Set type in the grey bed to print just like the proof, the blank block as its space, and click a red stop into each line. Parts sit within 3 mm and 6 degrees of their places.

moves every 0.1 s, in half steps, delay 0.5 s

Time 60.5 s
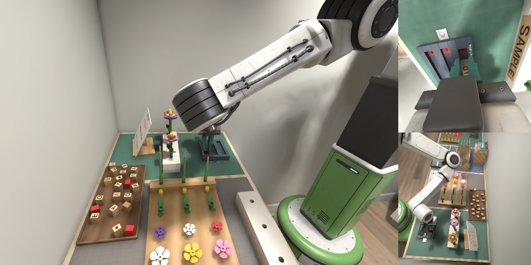C530 R516620421500600499401499483019e502537340

R499500512
R499500510500500500510
R499500508500500500507
hold
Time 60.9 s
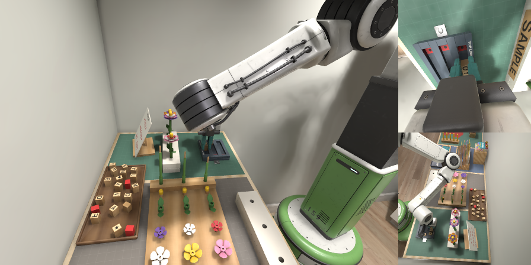C530 R516620423500600500401499483019e502538342

hold
hold
hold
hold
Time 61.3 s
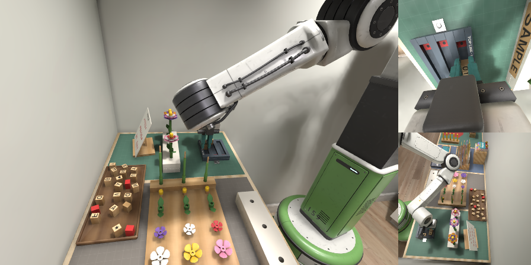C530 R516621425500600499401500483019e502538345

hold
R500490498
R500482498
R500474500
R502466500500500498500
R498452498500498498500
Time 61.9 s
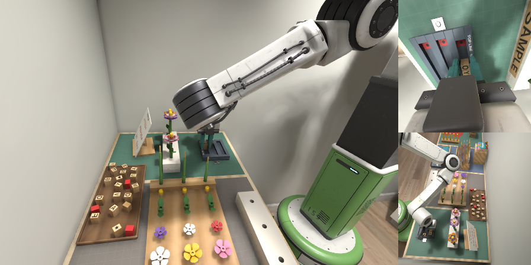C530 R516621426500600500401500483026e502538345

R494438494500492500500
R489420485500482500500
R482404475500470500500
R469396462500450500500
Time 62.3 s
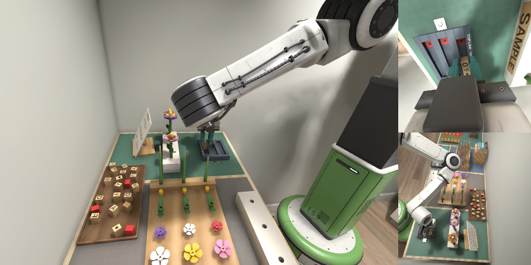C530 R516617426500600500401499483026e501537344

R458398449500432500500e510476437
R450406441500420500500e517482433
R446418438500416498500e520480435
R444434438498414498500e520482440
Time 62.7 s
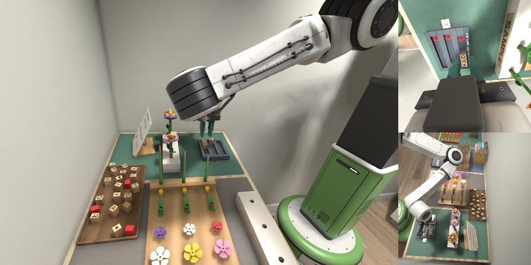C530 R514602423500600500403500474026e499531341

R442448438498414500500e512458443
R440462442498412500500e513460449
R438472444500412500500e519480457
R438488446500414500500
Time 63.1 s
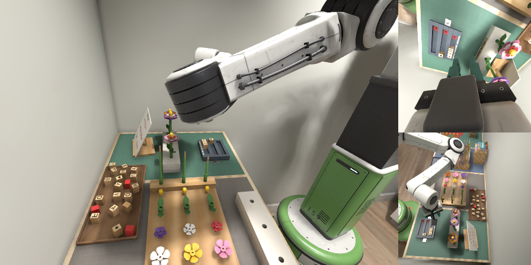C530 R505581413500600501428500430026e500526328

R434500448500414500500
R433512453500414500500
R431524455498414500500
R431538455498414500500
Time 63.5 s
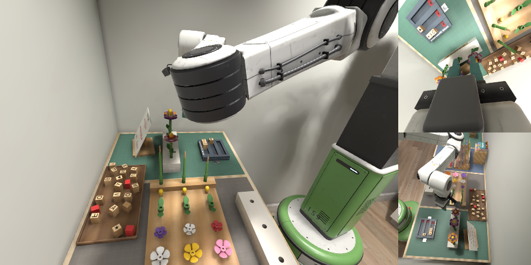C530 R492571400500600500484500401026e504519316

R429550457500414502500
R427566461500414502500
R425580463500414500500
R430594467500420500500
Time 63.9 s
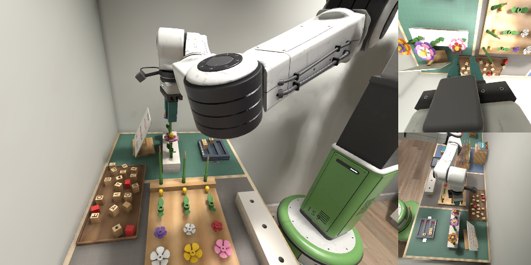C530 R478571389500600501546500411026e509520309

R438602470498430502500e517566539
R454602479498450502500e517566543
R473596488500468502500
R485578493500482502500
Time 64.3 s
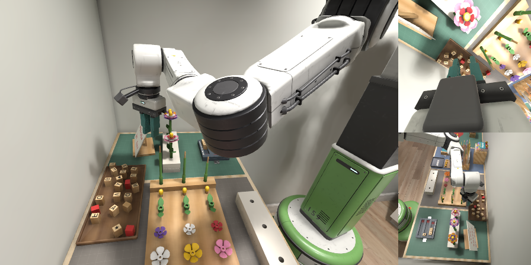C530 R463583380500600500590500456026e512528309

R492560499500492502500
R496536500500496502500
R498518500
hold
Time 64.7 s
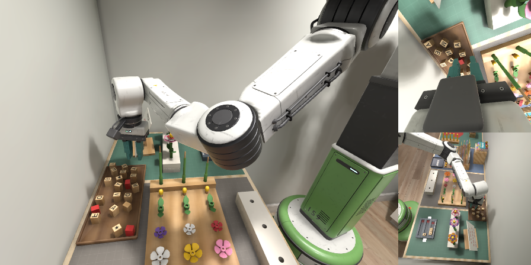C530 R451604374501600500600499501026e515540317

R500502502
hold
hold
hold
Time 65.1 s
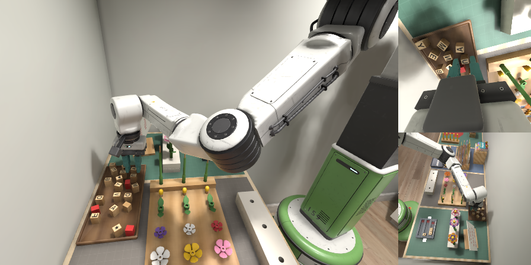C530 R450615373500600501600500508026e517545321

R500508500
R500518500498498500500
R500524502
R500522502500500500500
R500516500
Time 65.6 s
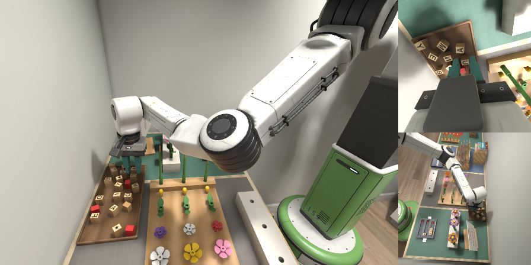C530 R449616373500600500600500508026e517546321

R500510500500500500488
hold
hold
hold
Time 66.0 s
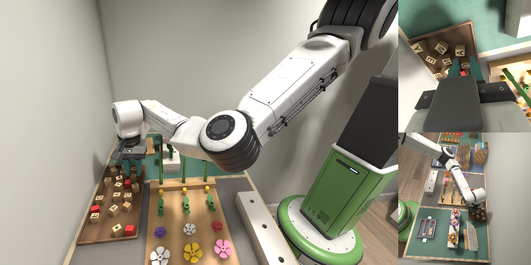C530 R449620374500600500600500508026e517547322

hold
hold
R500498500500500500494
hold
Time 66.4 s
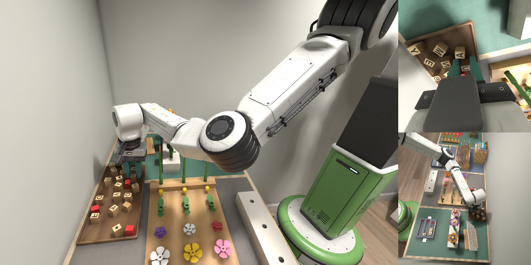C530 R449622374500600500600500508023e517548323

hold
R502500500
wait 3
R500488500
R500474500
R498458498
R500448500
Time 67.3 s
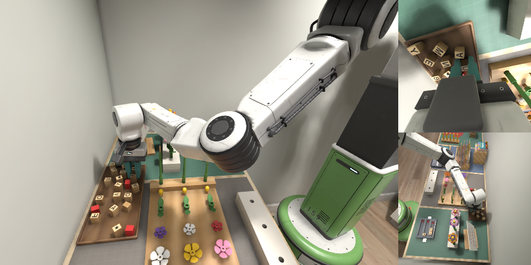C530 R450622374500600500600500508019e517548323

R502436502500504498500
R506426504500508498500
R511412507500514500500
R519400513500522500500
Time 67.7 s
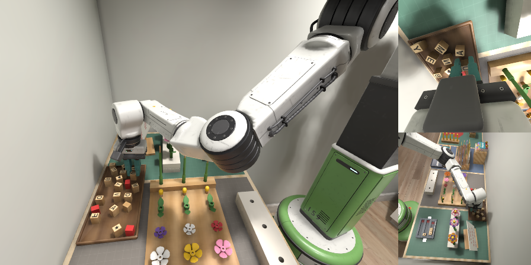C530 R449618374500600500600500508019e517547322

R529390520500536500500
R540388527500552498500
R549390537500566498500e472428476
R557398542500574498500e466408476
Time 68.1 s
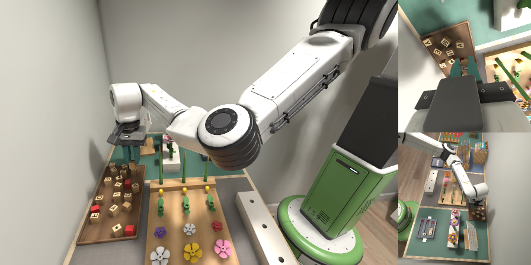C530 R450604374500600500600500504019e516543319

R563410544500580498500e466392478
R565424546500584498500e471402488
R565440548502586498500
R565454548502586498500
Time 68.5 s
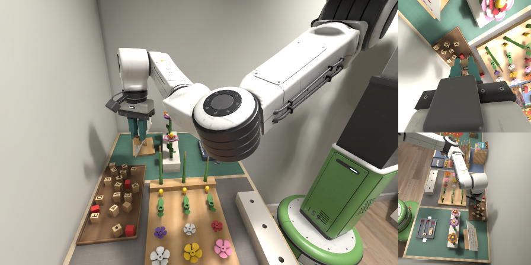C530 R456584378499600500598501480019e513533314

R565468546500584498500
R565482546500584498500
R565500546500584500500
R565512546500584500500
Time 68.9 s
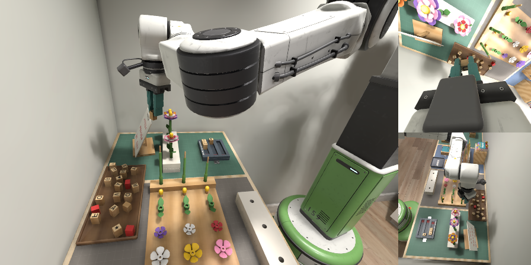C530 R470563388499600499566500425019e506513310

R563526546500584500500
R563540546500584498500e485524539
R563558546500584498500
R563572546502582500500
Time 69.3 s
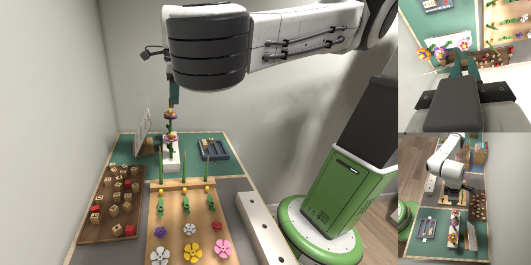C530 R484557398500600500509500400019e502506313

R563586544502580500500
R559596540502576500500
R551606537500568500500e503562546
R544608531500558500500e509566541
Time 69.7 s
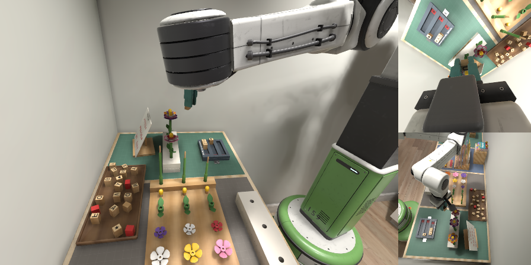C530 R497564407500600499450499414019e498508320

R532600522500540500500
R519586513502526500500
R511570507502514500500
R506554504502508502500
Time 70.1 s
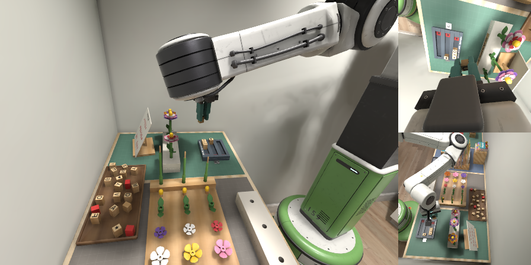C530 R510583416500600500411500455019e496516331

R504542502
R502534502500502500500
R500528500
R500524500
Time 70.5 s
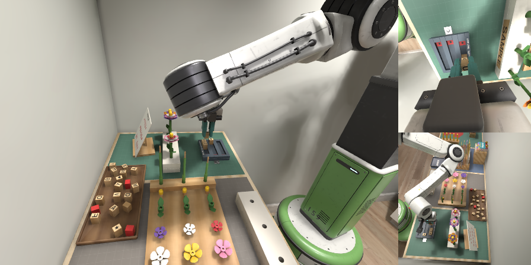C530 R516604420500600500402500481019e498528338

R500516500
R500508500
R500504500
hold
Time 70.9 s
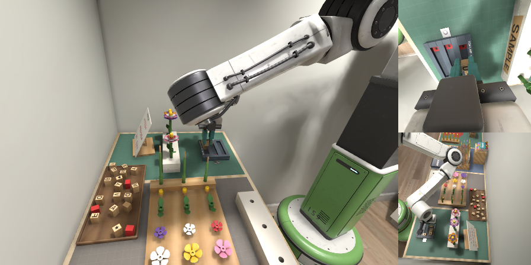C530 R517612421500600500401500484019e500533339

hold
hold
hold
R500500500
